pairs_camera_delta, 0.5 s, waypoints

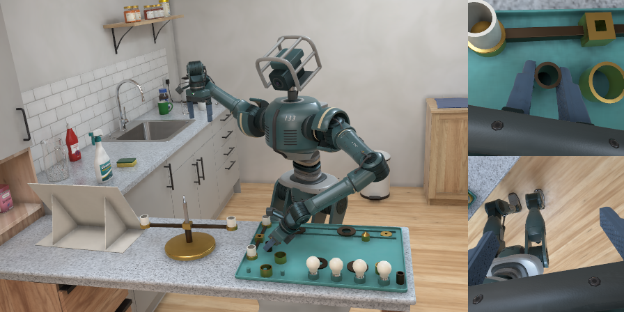R -143 -166 2062, 9 94 32, -69 -17 70, 110. L 131 334 1793, -48 65 59, 54 -32 78, 24. Base. Camera 920, -9 -94 -32

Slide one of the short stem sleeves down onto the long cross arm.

R: position x=+0 y=+0 z=+0 | L: position x=-86 y=-92 z=-58 rotation rx=-0.9 ry=-10.8 rz=-3.7 grip=-10
